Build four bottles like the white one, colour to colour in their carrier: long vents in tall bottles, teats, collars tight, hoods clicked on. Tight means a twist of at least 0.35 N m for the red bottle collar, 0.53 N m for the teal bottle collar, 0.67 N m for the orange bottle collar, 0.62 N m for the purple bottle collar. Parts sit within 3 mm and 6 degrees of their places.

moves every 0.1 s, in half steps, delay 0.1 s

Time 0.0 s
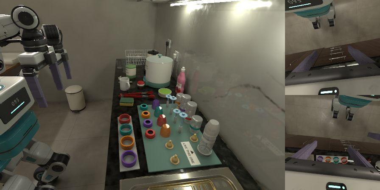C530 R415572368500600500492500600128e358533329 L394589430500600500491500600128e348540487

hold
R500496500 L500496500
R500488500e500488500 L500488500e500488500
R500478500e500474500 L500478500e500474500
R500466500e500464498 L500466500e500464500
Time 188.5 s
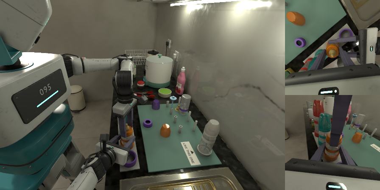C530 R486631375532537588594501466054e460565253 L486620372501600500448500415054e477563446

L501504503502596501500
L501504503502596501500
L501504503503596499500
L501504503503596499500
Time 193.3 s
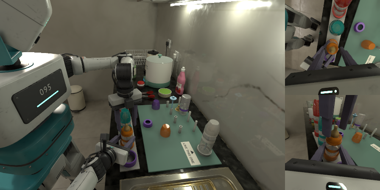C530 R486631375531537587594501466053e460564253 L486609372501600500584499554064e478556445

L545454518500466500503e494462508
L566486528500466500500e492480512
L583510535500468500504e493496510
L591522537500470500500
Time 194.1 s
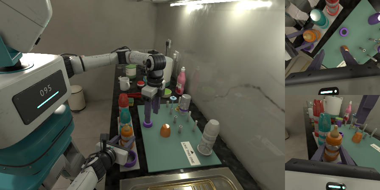C530 R486631375531537587594501466053e460564254 L519609386499600500550500587068e477554446

L586534534501470498500
L567550526501468498500
L546564519501470498500
L525556509501478498500
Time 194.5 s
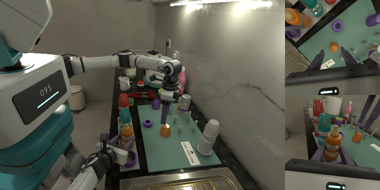C530 R486631375531537587594501466053e460564254 L534619391499600500528500596068e479558442

L510540502501486498500
L503520499
hold
hold
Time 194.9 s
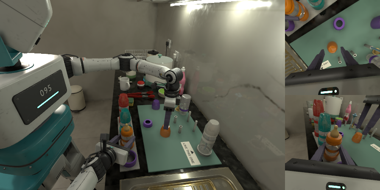C530 R486631375531537587594501466053e460564254 L535624392500600500522500598068e480560442

L501510498
L501522498
L501534498
L501542498
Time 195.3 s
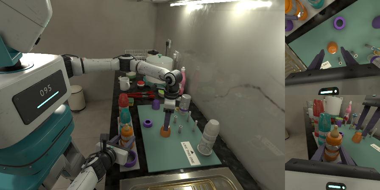C530 R486631375531537587594501466053e460564254 L535629391500600500522500598068e480562441

L499546497
L501546498
L500538500
L500526500
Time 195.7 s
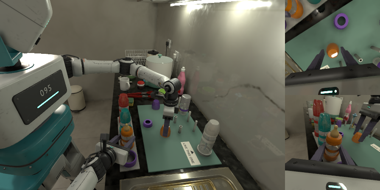C530 R486631375531537587594501466053e460564254 L535638391500600500522500598068e479567441

L500514500
hold
hold
L500500500498500499497
L500500500498500499496
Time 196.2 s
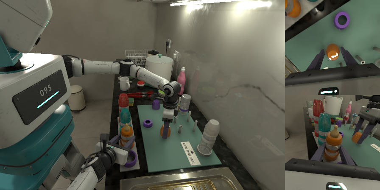C530 R486631375531537587594501466053e460564254 L535640391500600500522500598068e479567441

hold
L500500500502500501497
hold
L502500501500500500497
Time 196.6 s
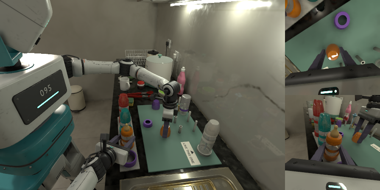C530 R486631375531537587594501466053e460564254 L535640391500600500522500598061e479567441

hold
L500500500500500500497
hold
hold
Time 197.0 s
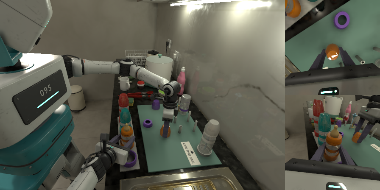C530 R486631375531537587594501466053e460564254 L535640391500600500522500598056e479567441

L500498500
L500484500
L500464500
L496436498
